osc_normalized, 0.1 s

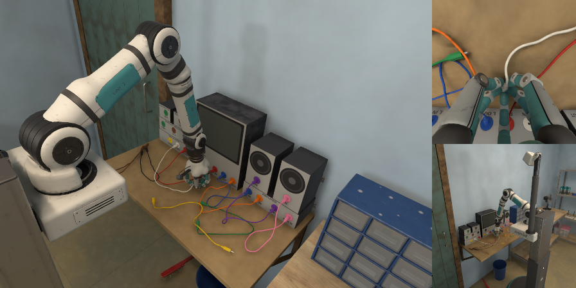R 563 26 31, 14 0 -99, 78 62 11, 13, tips 0 -13 145, 16 -3 145, 7 10 146, -10 15 144, -10 -4 146. Base. Camera -96 -623 853, 63 55 -55, 69 -72 7

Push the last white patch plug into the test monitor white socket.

[0.017, 0.003, -0.025, -0.003, -0.006, 0.079, 1.00, 0.000, 0.000, 0.000, 0.000, 0.000, 0.000, 0.000, 0.000, 0.000, 0.000, 0.000, 0.000, 0.000, 0.000, 0.000, 0.000, 0.000, 0.000]
